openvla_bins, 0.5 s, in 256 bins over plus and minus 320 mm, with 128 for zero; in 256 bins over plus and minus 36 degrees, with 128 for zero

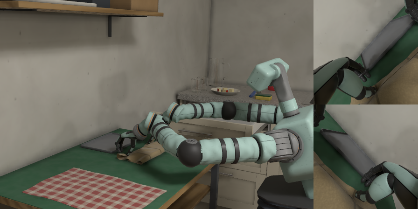R -51 164 1818, -25 92 31, -85 -36 38, 21, tips 13 22 105, 18 56 105, 3 56 106. L -135 197 1657, -25 92 30, 85 35 -38, 22, tips 12 -21 105, 18 -56 105, 3 -56 105. Base. Camera 1369, 3 -98 -20

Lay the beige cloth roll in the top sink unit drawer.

135 110 113 101 128 109 128 128 125 128 128 131 128 128 131 128 140 109 123 130 136 95 129 128 130 128 128 126 128 128 126 128 128 128 128
